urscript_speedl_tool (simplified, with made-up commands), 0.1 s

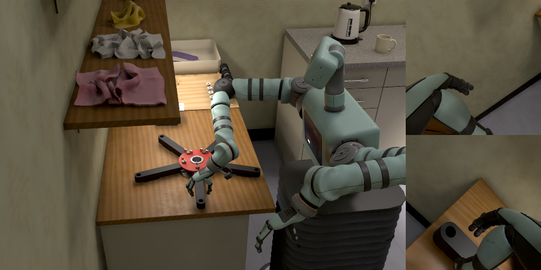R -11 1072 1283, 0 100 0, -100 0 -7, 48, tips 12 9 104, 20 70 105, 5 70 105. L 185 812 779, 0 100 0, 96 0 28, 81, tips 13 10 103, 18 -89 104, 3 -90 105. Base. Camera 1123, 0 54 84, 100 0 0

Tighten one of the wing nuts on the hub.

right: speedl(in_tool([-0.006, -0.007, 0.046, 0.00, 0.00, 0.00]), a=5)
right: rq_move(101)
right: set_thumb([0.000, 0.000, 0.000])
right: set_index([0.000, 0.000, 0.000])
right: set_middle([0.000, 0.000, 0.000])
left: speedl(in_tool([0.000, 0.000, 0.000, 0.00, 0.00, 0.00]), a=5)
left: rq_move(0)
left: set_thumb([0.000, 0.000, 0.000])
left: set_index([0.000, 0.000, 0.000])
left: set_middle([0.000, 0.000, 0.000])
set_base([0.000, 0.000, 0.00])
